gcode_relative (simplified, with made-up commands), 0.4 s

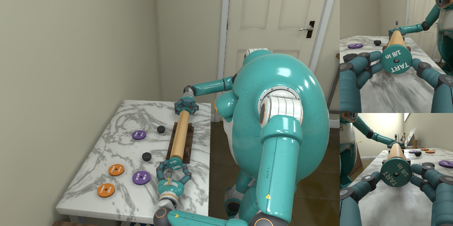R 334 -209 51, 2 100 1, 100 -2 1, 49, tips 0 -34 145, 12 32 146, -12 31 146. L 339 199 50, 0 -100 1, -100 0 -2, 49, tips 0 34 145, 12 -33 146, -12 -32 146. Base. Camera 234 934 721, 13 -85 -51, -99 -14 -3

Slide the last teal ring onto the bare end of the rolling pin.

T1 G91 G1 X0.1 Y6.0 Z0.1 A0.0 B0.0 C0.0 S34.2
T2 G91 G1 X0.0 Y-6.0 Z1.0 A-0.5 B0.0 C-0.5 S34.3
